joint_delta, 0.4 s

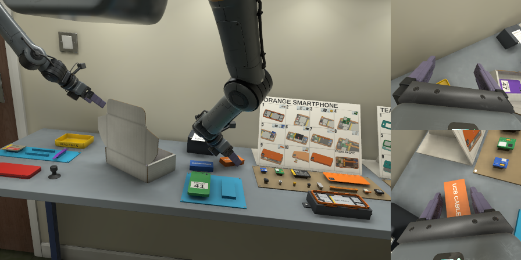R joints 33 12 -79 54 18 -66 -86, 563 -173 21, 55 -44 -71, -62 -78 0, 67. L joints 52 87 -114 113 21 -13 -108, 403 416 190, 74 -20 -64, -26 -97 0, 94. Torso joints 624. Base. Camera -421 -462 458, 86 41 -31, 45 -89 7

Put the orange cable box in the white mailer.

R500500500500500500500494 B500500500
